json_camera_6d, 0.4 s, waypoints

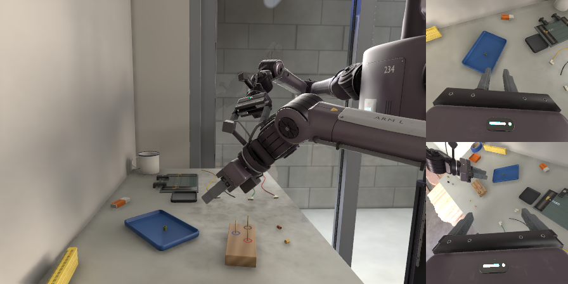R 104 -51 939, -33 76 -56, -77 13 63, 110. L -3 121 677, -64 62 45, 46 -16 87, 27. Camera 330, 1 -99 -17
{"right": {"position": [0.104, -0.051, 0.939], "rotation": [-0.550, -0.638, -0.539, -0.766, 0.127, 0.631], "gripper": 0.110}, "left": {"position": [-0.003, 0.121, 0.677], "rotation": [-0.613, -0.769, 0.181, 0.459, -0.160, 0.874], "gripper": 0.027}}

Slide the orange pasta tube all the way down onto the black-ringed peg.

{"right": {"position": [0.104, -0.051, 0.938], "rotation": [-0.549, -0.638, -0.540, -0.766, 0.125, 0.631], "gripper": 0.110}, "left": {"position": [0.144, 0.125, 0.674], "rotation": [-0.356, -0.867, 0.349, 0.809, -0.099, 0.580], "gripper": 0.027}}
